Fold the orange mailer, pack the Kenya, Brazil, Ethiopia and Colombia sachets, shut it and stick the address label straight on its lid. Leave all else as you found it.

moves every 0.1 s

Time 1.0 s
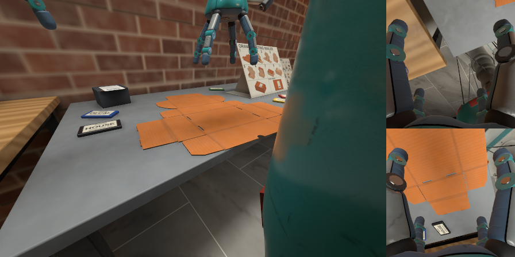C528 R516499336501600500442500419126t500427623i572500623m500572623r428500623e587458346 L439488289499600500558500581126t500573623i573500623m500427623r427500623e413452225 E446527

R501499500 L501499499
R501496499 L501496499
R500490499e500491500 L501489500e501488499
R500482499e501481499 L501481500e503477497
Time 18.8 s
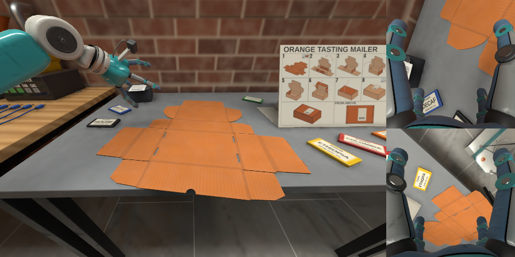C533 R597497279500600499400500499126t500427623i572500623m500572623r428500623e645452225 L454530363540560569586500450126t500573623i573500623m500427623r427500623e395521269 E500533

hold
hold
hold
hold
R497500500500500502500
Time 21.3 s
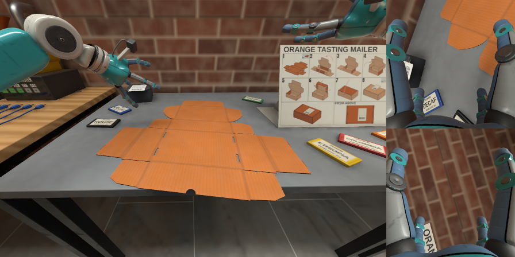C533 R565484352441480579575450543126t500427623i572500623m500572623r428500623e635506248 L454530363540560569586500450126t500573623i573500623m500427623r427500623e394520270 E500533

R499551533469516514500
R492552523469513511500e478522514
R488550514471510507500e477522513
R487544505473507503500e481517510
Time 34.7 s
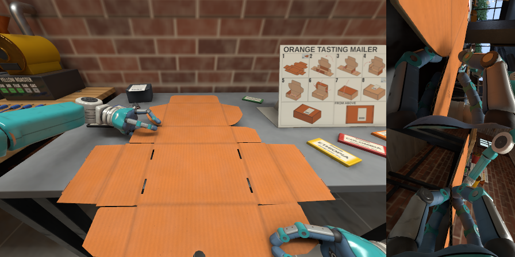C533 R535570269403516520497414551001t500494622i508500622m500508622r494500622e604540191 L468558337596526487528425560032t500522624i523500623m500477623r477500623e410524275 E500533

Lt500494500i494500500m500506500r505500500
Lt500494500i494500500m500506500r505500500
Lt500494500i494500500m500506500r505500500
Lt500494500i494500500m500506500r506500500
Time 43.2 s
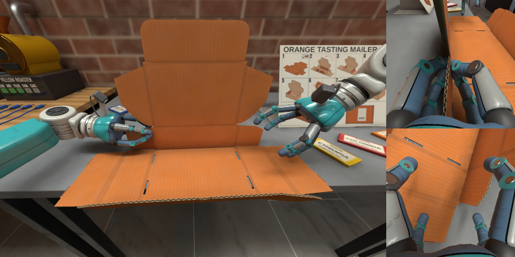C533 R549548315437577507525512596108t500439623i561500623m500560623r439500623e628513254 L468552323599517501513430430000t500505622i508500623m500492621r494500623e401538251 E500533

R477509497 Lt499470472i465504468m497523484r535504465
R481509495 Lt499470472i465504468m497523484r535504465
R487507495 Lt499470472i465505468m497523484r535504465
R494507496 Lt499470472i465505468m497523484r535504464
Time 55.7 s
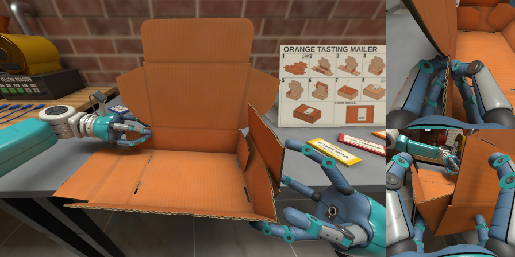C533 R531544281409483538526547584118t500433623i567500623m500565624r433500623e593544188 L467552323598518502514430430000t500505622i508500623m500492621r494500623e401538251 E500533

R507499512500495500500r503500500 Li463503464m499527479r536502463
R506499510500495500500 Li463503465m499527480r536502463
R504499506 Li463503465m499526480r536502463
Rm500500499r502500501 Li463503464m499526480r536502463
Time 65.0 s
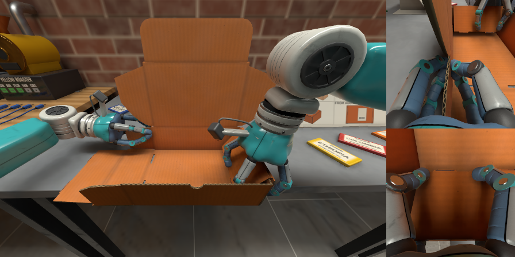C533 R529558294491600500571506570072t500456623i545500623m500541623r458500623e603514278 L468552323598517501513430430000t500505622i508500623m500491622r494500622e401538251 E500533

R503499499m500495500r505500500 Lt499472475i463504465m498521487r536504460
Rm500495500r505500500 Lt499472475i463504465m498521487r536504460
Rm500495500r505500500 Lt499472475i463504465m498521487r536504460
R501499500i500500499m500495500r505500500 Lt499472475i463504465m498521486r536504459
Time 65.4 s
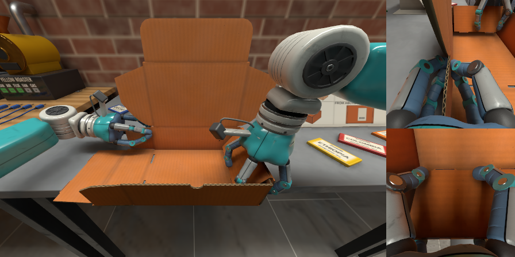C533 R529558294491600500571506570067t500455623i545500624m500535623r464500623e603514277 L468552323598517501513430430000t500505622i508500623m500491622r494500622e401538251 E500533

Rm500495500r505500500 Lt499472475i463504465m498521486r536504459
Rm500495500r504500500 Lt499472475i463504465m498521487r536504460
Rm500495500r504500500 Lt499472475i463504465m498520487r536504460
Rm500495500r504500500 Lt499472475i463504465m498520487r536504460
Rm500495500r504500500 Lt499472475i463505465m498520487r536504460
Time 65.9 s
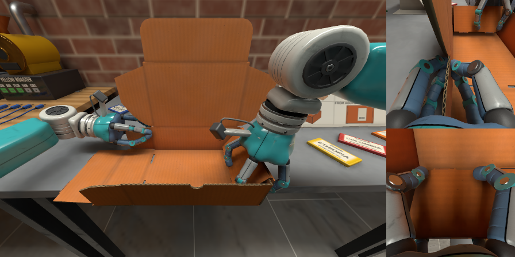C533 R530558294491600500571506570061t500454623i546500623m500529623r470500623e604514277 L468552323598517501513430430000t500505622i508500623m500491622r494500622e401538251 E500533

Rm500499500r504500500 Lt499472475i463505465m498520487r536504460
Rm500501500r504500500 Lt499472475i463505465m498520487r536504459
R500499499500500503500t500501500i499500501m500498500r501500500 Lt499472475i463505465m498520487r536504459
R501498499500500505500t500514498i480500497m500481493r516500494 Lt499472475i463505465m498520487r536504459
R501498499500500506500t500526494i464500490m500467482r531500484 Lt499472475i463505465m498520487r536504459
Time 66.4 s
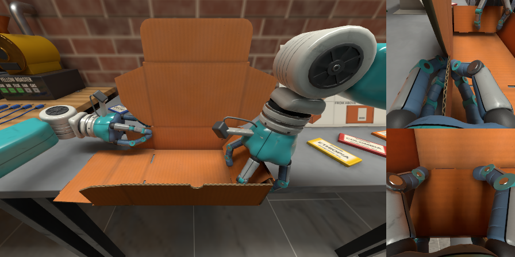C533 R530558294488599500570509570056t500457623i543500623m500526623r474500623e605514276 L468552323598517501513430430000t500505622i508500623m500491622r494500622e401538251 E500533

R500498500500500506500t500531490i458500482m500462474r537500476 Lt499472475i463505465m498520487r536504459
R499497501500500507500t500520492i472500487m500473481r524500484 Lt499472475i463505465m498520487r536504459
R499497500501500507500t500509496i484500493m500484490r513500492 Lt499472475i463505465m498520487r536504459
R499497500501500507500m500485491 Lt499472475i463505465m498520487r536504459
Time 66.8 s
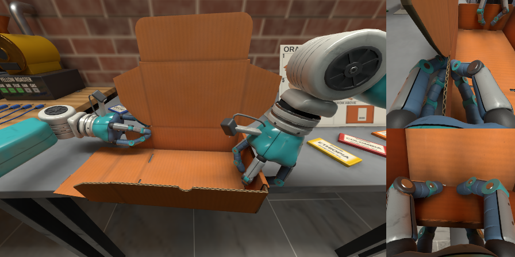C533 R530558294479598500570515570017t500477619i520500618m500507614r494500613e609515272 L467552323598517502514430430000t500505622i508500623m500491622r494500622e401538251 E500533

R499497500500500507500 Lt499472475i463505465m498520487r536504459
R498497500500499507500i484500491m500485490 Lt499472475i463505465m498520487r536504459
R498496500501499507500 Lt499472475i463505465m498520487r536504459
Lt499472475i463505465m498520487r536504459
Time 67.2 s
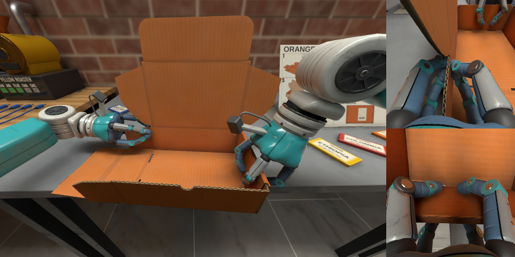C533 R531558294474596500569519570017t500477619i520500619m500507615r494500614e612516270 L467552323598517501513430430000t500505622i509500623m500491622r494500622e401538251 E500533

Lt499472475i463505465m498520487r536504459
Lt499472475i463505465m498520487r536504459
Lt499472475i463505465m498520487r536504459
Lt499472475i463505465m498520487r536504459
Lt499472475i463505465m498520487r536504459
R497496500501499505500t500506498i488500494m500489493r509500495 Lt499472475i463505465m498520487r536504459
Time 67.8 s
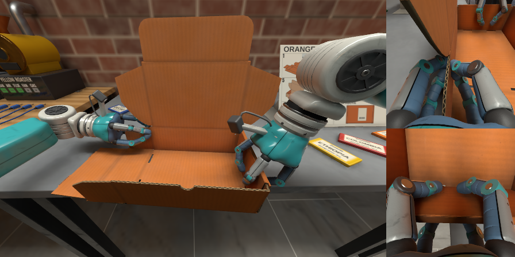C533 R531558294473596500569520569017t500477619i520500619m500507615r494500614e612515270 L467552323598517501513430430000t500505622i509500623m500491622r494500622e401538251 E500533

R498496499501502505500t500502499i496500498m500497498r503500498 Lt499472475i463505465m498520487r536504459
R498495499501504504500t500499500i501500500m500501500r499500500 Lt499472475i463505465m498520487r536504459
R498494500501503502500t500498500i502500500m500502500r498500500 Lt499472475i463505465m498520488r536504459
R498493500501501499500t500496500i503500500m500503500r498500500 Lt499472475i463505465m498520487r536504459
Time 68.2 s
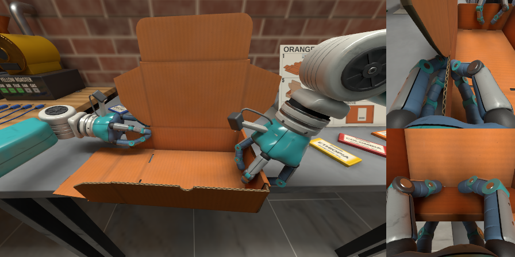C533 R530556294473596501572520566021t500475619i523500620m500510616r491500615e612516269 L467552323598517501513430430000t500505622i508500623m500491622r494500622e401538251 E500533

R498487500500500497500r498500500 Lt499472475i463505465m498520487r536504459
R498479500500500495500i502500500m500501500 Lt499472475i463505465m498520487r536504459
R499472504500500492500t500499500i500500499 Lt499472475i463505465m498520487r536504459
R499468508499500490500r501500499 Lt499472475i463505465m498520487r536504459
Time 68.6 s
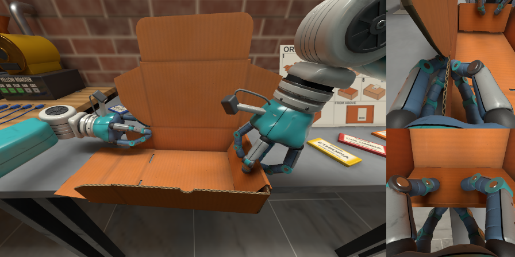C533 R530547295483598501574512566028t500472619i527500620m500513616r487500616e608512276 L468552323598517501513430430000t500505622i508500623m500491622r494500622e401538251 E500533

R498469510499500490500m500499499r502500498e483472527 Lt499472475i463505465m498520487r536504459
R497473510499500491500t500501500i497500499r503500498e486466526 Lt499472475i463505465m498520488r536504459
R498484506t500503500m500500499r500500499e491476516 Lt499472475i463505465m498520488r536504459
R500495501500500498500t500500502i502500502m500512504r488500505e498493504 Lt499472475i463505465m498519488r536504459
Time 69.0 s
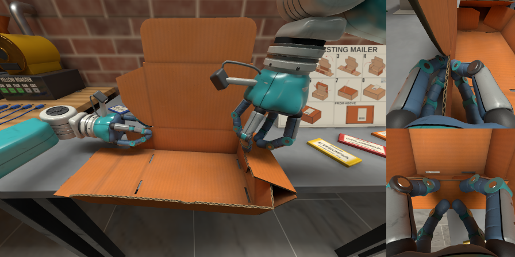C533 R529539299493600500575505566026t500474619i524500619m500512615r489500614e603500285 L468552323598517501513430430000t500505622i508500623m500491622r494500622e401538251 E500533

Ri503500502 Lt499472475i463505465m498519488r536504459
Lt499472475i463505465m498519488r536504459
R501499499t500494502i505500501m500509502r491500502 Lt499472475i463505465m498519488r536504459
R502494499t500482503i516500502m500518503r482500504 Lt499472475i463505465m498519488r536504459
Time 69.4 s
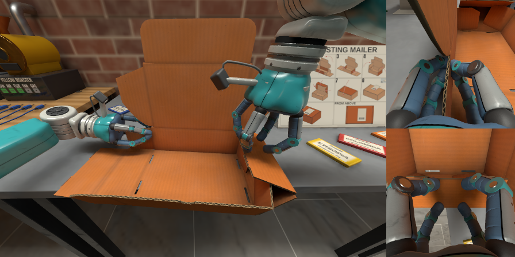C533 R530538299493600500575505566042t500470621i529500621m500526620r475500620e603500285 L468552323598517501513430430000t500505622i508500623m500491622r494500622e401538251 E500533

R504489499t500469502i524500502m500526503r473500504 Lt499472475i463505465m498519488r536504459
R504487500t500469501i529500502m500531503r468500503e505490502 Lt499472475i463505465m498519488r536504459
R505487498500500502500t500477500i527500501m500529501r470500501e509488500 Lt499472475i463505465m498519488r536504459
R508490494500502509500e522497489 Lt499472475i463505465m498519488r536504459
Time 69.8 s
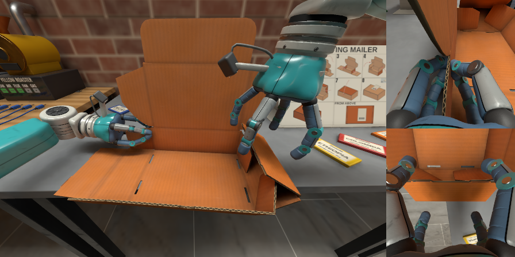C533 R532533298490600501575507566111t500436623i561500624m500560624r440500624e605496286 L468552323598517501513430430000t500505622i508500623m500491622r494500622e401538251 E500533

R511493489500504516500i509500499m500510499 Lt499472475i463505465m498519488r537504459
R512496487500505518500r496500499 Lt499472475i463505465m498519488r536504459
R511496487500505519500 Lt499472475i463505465m498519488r536504459
R510498488500505518500 Lt499472475i463505465m498519488r537504459
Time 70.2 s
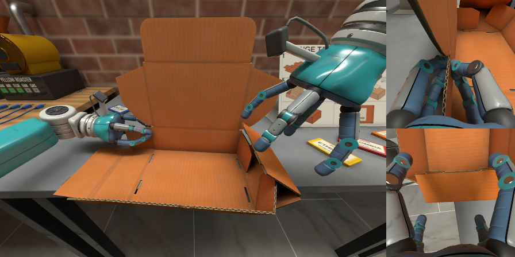C533 R535531293467594502575525561120t500433623i566500623m500566623r434500623e620500273 L468552323598517501513430430000t500505622i508500623m500491622r494500622e401538251 E500533

R510500489501506518500 Lt499472475i463505465m498519488r537504459
R509502490501506518500 Lt499472475i463505465m498519488r537504459
R508503491500507518500 Lt499472475i463505465m498519488r537504459
R506505491500507517500 Lt499472475i463505465m498519488r537504459
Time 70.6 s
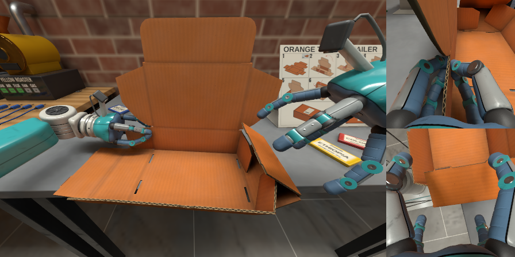C533 R539532289440580507570548553120t500433623i566500623m500566623r433500623e633504254 L468552323598518501513430430000t500505622i508500623m500491622r494500622e401538251 E500533

R505506492501508517500 Lt499472475i463505465m498519488r537504459
R505507492501509517500 Lt499472475i463505465m498519488r537504459
R504508492501509517500 Lt499472475i463505465m498519488r537504459
R502509492501510516500 Lt499472475i463505465m498519488r537504459
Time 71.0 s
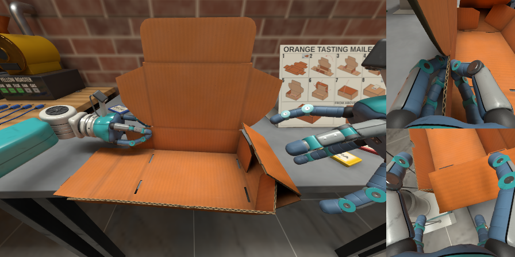C533 R540536286423561517562565545120t500433623i566500623m500566623r433500623e639508235 L468552323598518501513430430000t500505622i508500623m500491622r494500622e401538251 E500533

R500510493502511515500 Lt499472475i463505465m498519488r537504459
R496509493503512514500 Li463505466m498519489r537504459
R494509492503514512500 Li463505466m498519489r537504459
R490508492503516509500 Li463505466m498519489r537504459
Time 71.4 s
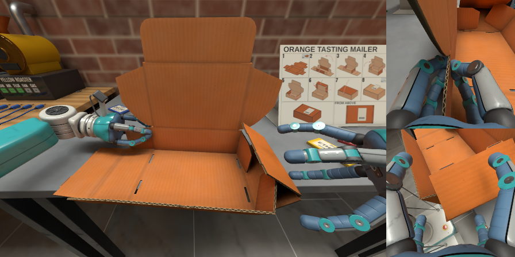C533 R538540283418545535556575536120t500433623i566500623m500566623r433500623e637516218 L468552323598518501513430430000t500505622i508500623m500491622r494500622e401538251 E500533

R487507493503516506500 Lt499472475i463505465m498519488r537504459
R486505497501510502500 Lt499472475i463505465m498519488r537504459
R486504501500503499500 Lt499472475i463505465m498519488r537504458
R486503503500500498500 Li463505466m498519489r537504459
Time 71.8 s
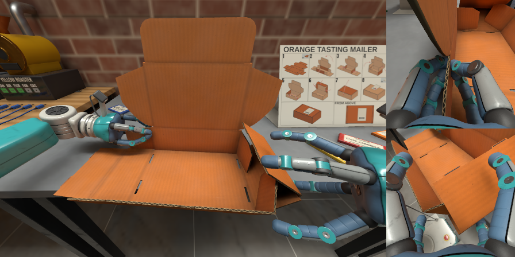C533 R532542282421541546558576531120t500433623i566500623m500567623r433500623e626529207 L468552323598518501513430430000t500505622i508500623m500491622r494500622e401538251 E500533

R488502503500500498500 Li463505466m498519489r537504459
R493500501 Li463505466m498519489r537504459
R497499500 Lt499472475i463505465m498519488r537504458
Lt499472475i463505465m498519488r537504458
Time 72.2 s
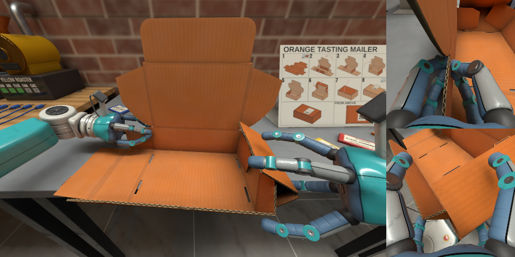C533 R529543283422543546559575531121t500433623i566500623m500568623r433500623e622533208 L468552323598518501513430430000t500505622i508500623m500491622r494500622e401538251 E500533

Lt499472475i463505465m498519488r537504458
R500499500t500506500i495500500r505500500 Lt499472476i463505466m498518489r537504459
R499501501500501500500t500513500i489500500r512500500 Lt499472476i463505466m498518489r537504459
R499502501i489500500r512500500 Li463505466m498518489r537504459
R499502502500500499500t500508500i489500500r498500500 Li463505466m498518489r537504459
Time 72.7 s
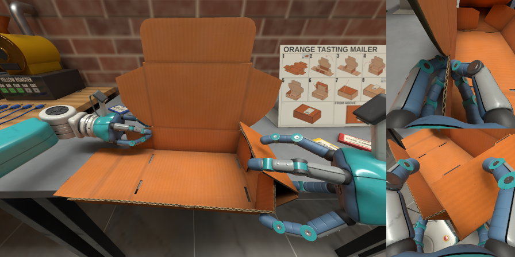C533 R529544283423543547559575530110t500444623i557500623m500567623r442500623e621533208 L468552323598518501513430430000t500505622i508500623m500491622r494500622e401538251 E500533

R500502503500499498500t500504500i489500500r495500500 Li463505466m498518489r537504459
R500501504t500503500i489500500 Li463505466m498518489r537504459
R501501503500499499500t500504500i490500500 Li463505466m498518489r537504459
R501502503500498499500t500505500i495500500 Li463505466m498518489r537504459
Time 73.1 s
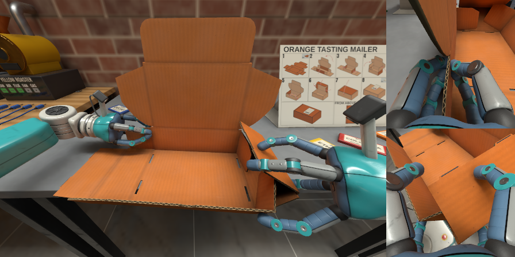C533 R529545285423544546560573531105t500449623i546500623m500567623r437500623e621533210 L468552323598518501513430430000t500505622i508500623m500491622r494500622e401538251 E500533

R500502504500498499500t500505500i496500500 Li463505466m498518489r537504459
R500502505500499499500t500504500i500500499 Lt499472475i463505465m498518489r537504458
R501502505500498499500t500504500 Lt499472475i463505465m498518489r537504458
R501502505i501500500 Lt499472475i463505465m498518489r537504458
